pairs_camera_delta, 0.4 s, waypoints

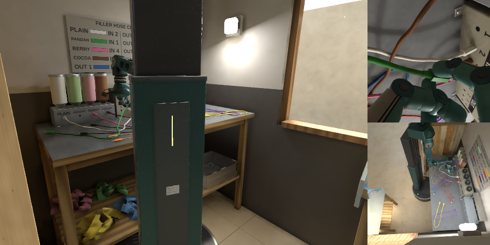R -317 -92 1164, 3 68 73, 7 -73 68, 22, tips 0 29 106, 12 7 150, -13 7 150. Base. Camera 298, 1 -97 -25

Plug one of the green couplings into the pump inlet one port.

position x=+5 y=+6 z=+46 rotation rx=-4.3 ry=-11.5 rz=-3.3 grip=-15 thumb thumb_x=+0 thumb_y=+0 thumb_z=+1 index index_x=-22 index_y=-13 index_z=-16 middle middle_x=+22 middle_y=-13 middle_z=-16 | base forward=+0 left=+0 turn_left=+0.0
